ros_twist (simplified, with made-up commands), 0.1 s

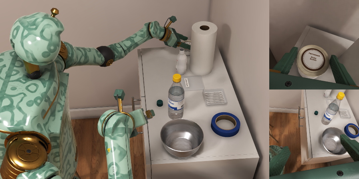R 381 -40 1058, 23 71 -67, 93 5 37, 110. L 662 644 862, 85 13 -51, 15 -99 1, 71. Camera 396 -792 1870, -1 74 -67, 100 -4 -5

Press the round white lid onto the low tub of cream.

right_twist: {linear: {x: 0.000, y: 0.000, z: 0.000}, angular: {x: 0.00, y: 0.00, z: 0.00}}
right_gripper: {position: 0.110}
left_twist: {linear: {x: 0.002, y: 0.001, z: -0.023}, angular: {x: 0.00, y: 0.00, z: 0.00}}
left_gripper: {position: 0.061}
